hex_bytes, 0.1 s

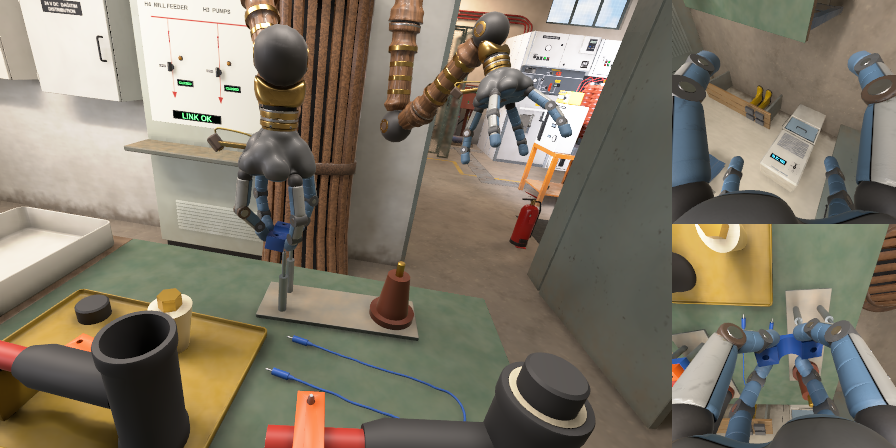R -81 280 547, 0 100 -1, 81 1 59, 41, tips 0 -22 178, 31 0 180, -2 38 183, -42 4 183. L 431 133 805, 23 85 -47, -67 49 56, 195, tips 0 110 179, 110 0 179, 0 -110 179, -110 0 179. Camera 497, 4 43 90, 100 -10 0

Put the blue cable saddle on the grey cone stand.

88288483F8027FD7E6DE4800800800800800800800800800800800800800800800800800800000800800800800800800800800800800800800
